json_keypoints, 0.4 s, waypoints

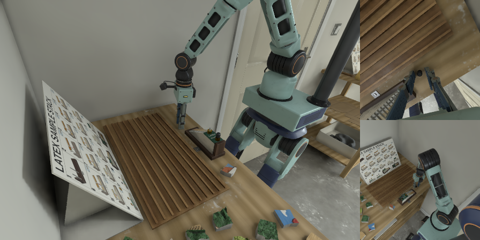R 400 -170 23, 0 0 -100, -35 -94 0, 33. Base. Camera 832 460 533, -47 -69 -55, -85 52 7
{"arm": {"points": [399.7, -170.1, 143.3, 409.5, -145.4, 23.3, 390.9, -195.5, 23.4]}, "base": [0.0, 0.0, 0.000]}

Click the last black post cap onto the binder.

{"arm": {"points": [399.9, -169.7, 142.8, 405.1, -157.6, 22.8, 395.8, -182.4, 22.8]}, "base": [-0.1, 0.2, 0.000]}
